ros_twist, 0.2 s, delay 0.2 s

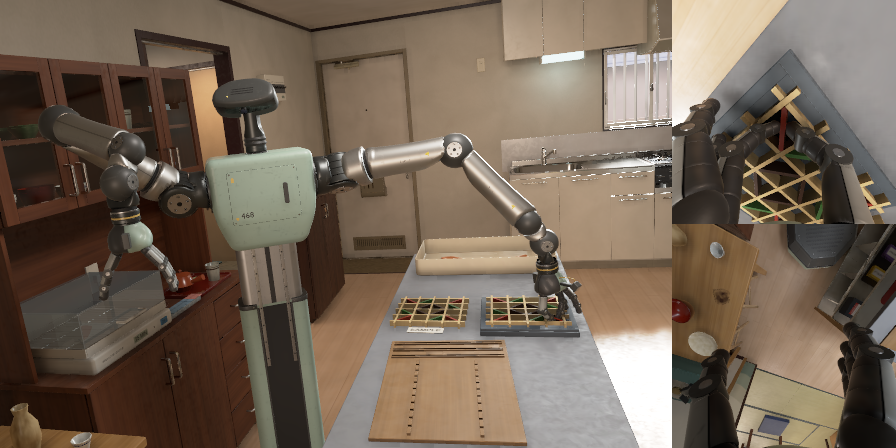R 445 -326 357, 0 0 -100, 0 100 0, 126, tips 0 -75 145, 23 74 147, 0 74 147, -23 74 147. L 351 766 37, -2 13 -99, 26 -96 -13, 4, tips 0 11 145, 23 -78 145, 0 -11 147, -23 -78 145. Base. Camera 1659 -128 687, -96 20 -20, 23 97 -11

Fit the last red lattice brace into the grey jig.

right_twist: {linear: {x: 0.000, y: 0.000, z: 0.000}, angular: {x: 0.00, y: 0.00, z: 0.00}}
right_gripper: {position: 0.126}
right_thumb: {thumb_x: 0.000, thumb_y: 0.000, thumb_z: 0.000}
right_index: {index_x: 0.000, index_y: 0.000, index_z: 0.000}
right_middle: {middle_x: 0.000, middle_y: 0.000, middle_z: 0.000}
right_ring: {ring_x: 0.000, ring_y: 0.000, ring_z: 0.000}
left_twist: {linear: {x: 0.000, y: 0.000, z: 0.000}, angular: {x: 0.00, y: 0.00, z: 0.00}}
left_gripper: {position: 0.010}
left_thumb: {thumb_x: 0.000, thumb_y: 0.007, thumb_z: 0.001}
left_index: {index_x: 0.000, index_y: 0.000, index_z: 0.000}
left_middle: {middle_x: 0.000, middle_y: -0.008, middle_z: 0.001}
left_ring: {ring_x: 0.000, ring_y: 0.000, ring_z: 0.000}
cmd_vel: {linear: {x: 0.000, y: 0.000}, angular: {z: 0.00}}
